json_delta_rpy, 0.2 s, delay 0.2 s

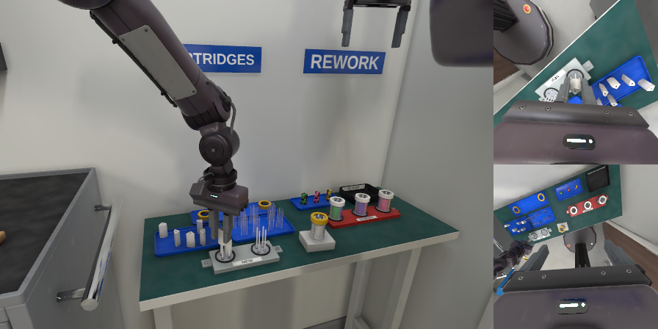R 443 30 496, 0 0 -100, 0 -100 0, 110. L 301 379 83, 0 1 -100, 51 86 1, 21. Base. Camera -216 367 439, 94 -8 -34, -8 -100 2

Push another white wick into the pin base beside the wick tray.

{"left": {"position": {"x": 0.1, "y": 0.0, "z": -4.7}, "grip": 0.18}}
